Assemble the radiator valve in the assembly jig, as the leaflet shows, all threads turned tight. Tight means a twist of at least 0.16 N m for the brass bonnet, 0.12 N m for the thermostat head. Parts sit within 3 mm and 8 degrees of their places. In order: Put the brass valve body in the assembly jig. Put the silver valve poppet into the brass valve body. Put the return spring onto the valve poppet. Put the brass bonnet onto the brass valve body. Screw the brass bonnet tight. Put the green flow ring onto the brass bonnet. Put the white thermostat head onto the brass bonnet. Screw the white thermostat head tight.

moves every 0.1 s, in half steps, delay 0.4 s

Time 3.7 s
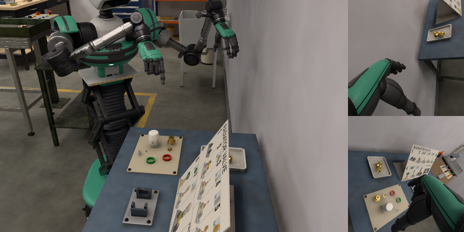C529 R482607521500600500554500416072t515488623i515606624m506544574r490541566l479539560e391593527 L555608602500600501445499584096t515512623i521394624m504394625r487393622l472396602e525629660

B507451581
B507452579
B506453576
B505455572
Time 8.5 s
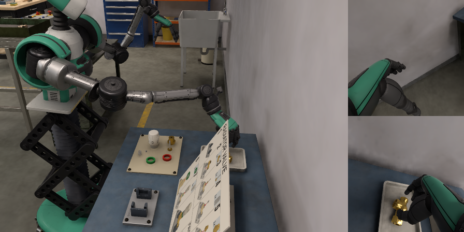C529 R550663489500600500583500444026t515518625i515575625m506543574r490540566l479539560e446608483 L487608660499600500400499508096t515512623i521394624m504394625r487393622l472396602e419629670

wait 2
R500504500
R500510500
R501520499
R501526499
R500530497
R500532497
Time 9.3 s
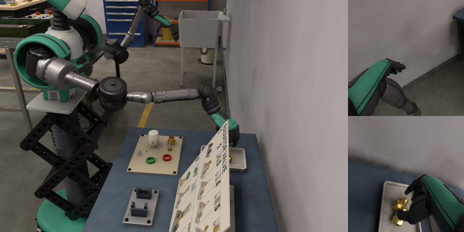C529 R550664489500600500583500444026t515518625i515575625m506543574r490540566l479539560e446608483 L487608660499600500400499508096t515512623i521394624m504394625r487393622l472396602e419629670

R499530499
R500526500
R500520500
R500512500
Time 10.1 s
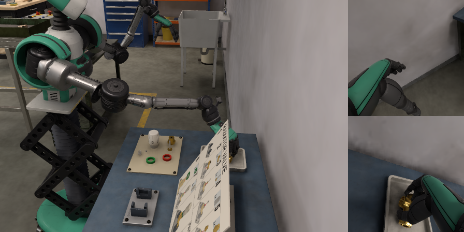C529 R550675489500600500583500444026t515518625i515575625m506543574r490540566l479539560e446612488 L487608660499600500400499508096t515512623i521394624m504394625r487393622l472396602e419629670

Rt499506500i500495500
Ri500495500
Rt500505500i500495500
Rt500505500i500495500
Rt500505500i500495500
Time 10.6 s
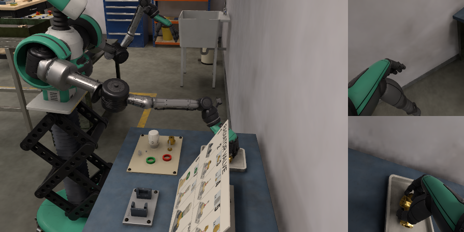C529 R550676489500600500583500444025t515519625i515575625m506543574r490540566l479539560e447612488 L487608660499600500400499508096t515512623i521394624m504394625r487393622l472396602e419629670

Rt500505500i500495500
Rt500502499i500497499
Rt501506498i501493498m500500499r500500498l500500499
Rt501510497i501490497m501500497r500500497l501500497
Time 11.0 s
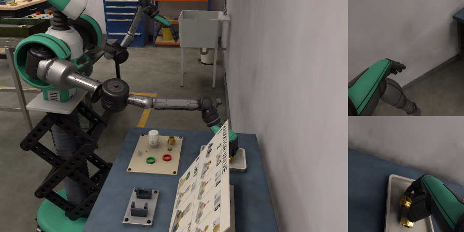C529 R550676489500600500583500444016t515525625i515569626m506543574r490540566l479539560e447612488 L487608660499600500400499508096t515512623i521394624m504394625r487393622l472396602e419629670

R499498499499498501500
R497494497496498504500m500500497r500500497l501501497
R496488496491500505500m500500497r500500497l501500497
R493484493490502507500m500500497
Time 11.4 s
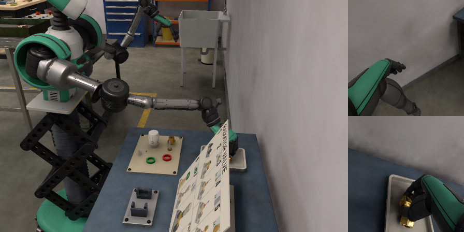C529 R550676489500600500583500444013t515527624i515567625m506543574r490541566l479539560e447612488 L487608660499600500400499508096t515512623i521394624m504394625r487393622l472396602e419629670

R491480487488500508500m500500497r500500497l500500498
R488482484487500509500
R488484481485500511500m500500497r500500497l500500498
R490486482487500509500
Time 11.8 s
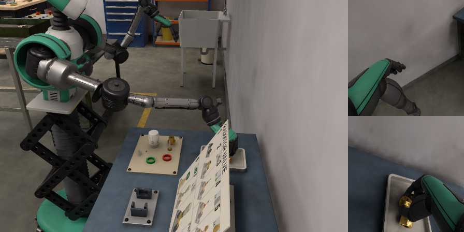C529 R550675488498600497583500445012t515528624i515567625m506543570r490540562l479540556e447611489 L487608660499600500400499508096t515512623i521394624m504394625r487393622l472396602e419629670

R491490487490500507500m500500497r499501498l500501498
R492498491
R496502496
Rt500509498m500501499r500501499l500501499
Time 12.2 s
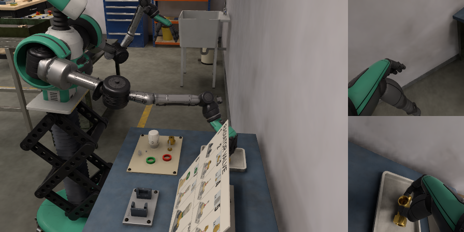C529 R547671485491599487583500444012t515528624i515567625m507544566r491540559l479540554e448609489 L487608660499600500400499508096t515512623i521394624m504394625r487393622l472396602e419629670

hold
hold
Rt500515496i502485496r500501500
Rt501522493i503479493
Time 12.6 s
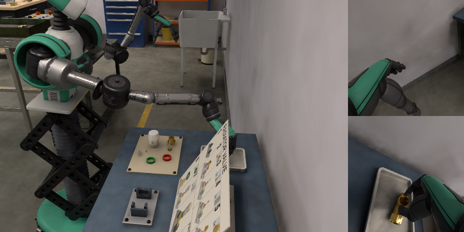C529 R546670483488598483583500444012t515528624i515567625m507544564r490541557l479541552e448608489 L487608660499600500400499508096t515512623i521394624m504394625r487393622l472396602e419629670

R499492499i504478493
R499482499t502522493
R496462498500504500500r500501499
R490450498500510500500
R476448494501526499500
R458456492504544496500
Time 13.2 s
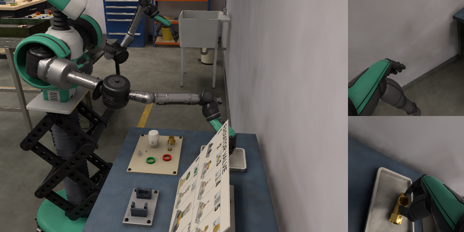C529 R546670482488598483583500444012t515528624i516566625m507544563r490542556l478541551e448608488 L487608660499600500400499508096t515512623i521394624m504394625r487393622l472396602e419629670

R441466488505562493500
R429476483505574493500e492488470
R423482483505578493500e493480471
R423482483505580493500e493478474
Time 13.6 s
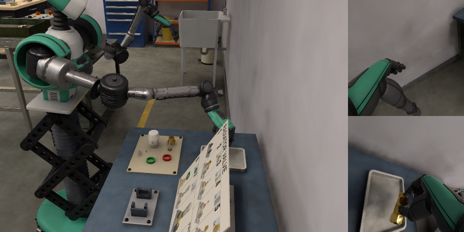C529 R542660482487598486574500433012t515528624i516566625m507544563r490543556l478541551e447605484 L487608660499600500400499508096t515512623i521394624m504394625r487393622l472396602e419629670

R422482484502582493500e491478475
R420480486500582492500e492474473
R422482484499582493500e487468471
R424482485499582493500e489452472
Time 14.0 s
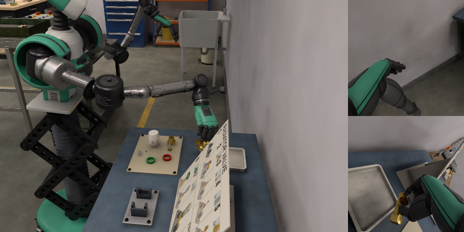C529 R527655479490599496529499404012t515528624i516566625m507544563r490543556l478541551e445603476 L487608660499600500400499508096t515512623i521394624m504394625r487393622l472396602e419629670

R430484488497582494500e494442481
R440486490495584494500e498444491
R456490493493582495500e504462504
R471494494493582495500t503523492m500501500e508476512
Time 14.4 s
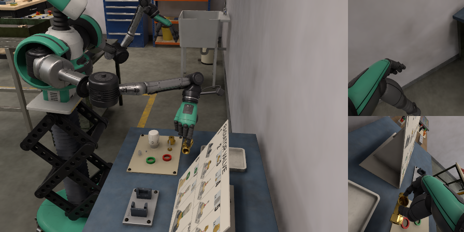C529 R510652476497600501469500405012t515528624i516566625m507544563r490543556l478541551e442598469 L487608660499600500400499508096t515512623i521394624m504394625r487393622l472396602e419629670

R482498498493582495500e509484516
R486500499492582497500e510494518
R489498499492582500500e508506515
R489498499492580500500e505502509
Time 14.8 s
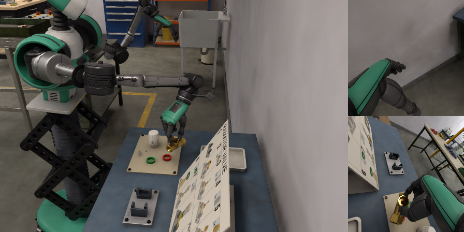C529 R499650475502600496420499440012t515528624i516566625m507545563r490543556l478541551e441587467 L487608660499600500400499508096t515512623i521394624m504394625r487393622l472396602e419629670

R487500498490580501500e503500503
R489500499490582501500e496504493
R489500499491580502500
R489500497493580504500
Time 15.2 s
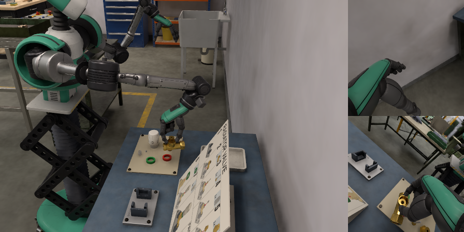C529 R496650474499599489400499497012t515529624i516566625m507545563r490543556l478541551e443586470 L487608660499600500400499508096t515512623i521394624m504394625r487393622l472396602e419629670

R489500497493580507500
R489500497494580508500t504522493i502478492
R490500495494580508500
R490500495497578508500
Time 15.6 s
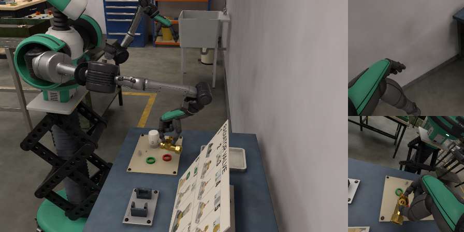C529 R493650474489598485416499555012t515529624i516566625m507545563r490543556l478541551e442587469 L487608660499600500400499508096t515512623i521394624m504394625r487393622l472396602e419629670

R488500495498572507500
R489500497498564507500
R492498497500546506500
R496498498500528503500
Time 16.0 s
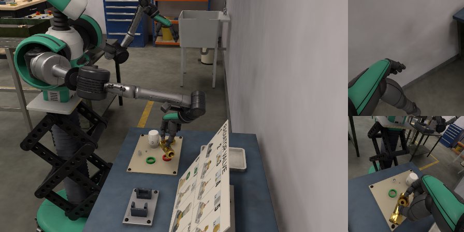C529 R491651473475596491463499593012t516528624i515566625m507545563r490543556l478541551e437589461 L487608660499600500400499508096t515512623i521394624m504394625r487393622l472396602e419629670

R499498499500514500500
R500498500
hold
Rt501523493
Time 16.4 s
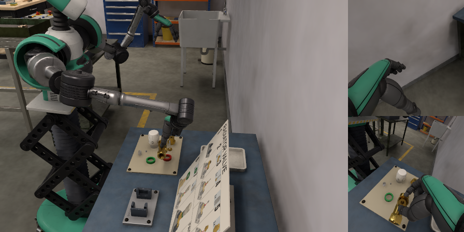C529 R489651473468595502503499600012t516528624i515566625m507545563r490543556l478541551e427589451 L487608660499600500400499508096t515512623i521394624m504394625r487393622l472396602e419629670

B500499500
B499494500
B497485498
B495474497
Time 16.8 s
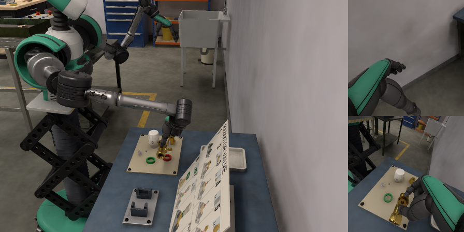C529 R489651473468595503507499600012t516528624i515566625m507545563r490543556l478541551e426589449 L487608660499600500400499508096t515512623i521394624m504394625r487393622l472396602e419629670

B493464496
B492457494
B491453493
B491452494
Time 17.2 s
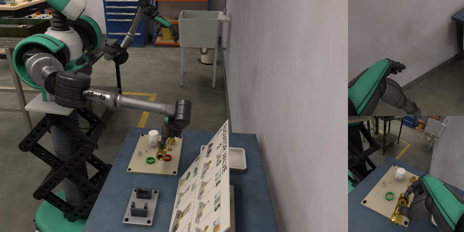C529 R487650469468595503507500600012t515528624i515566625m507545563r490543556l478541551e425589446 L487608656499600500400499508096t515512623i521394624m504394625r487393622l472396602e418629667

B491453495
B492457495
B493464495
B494473496
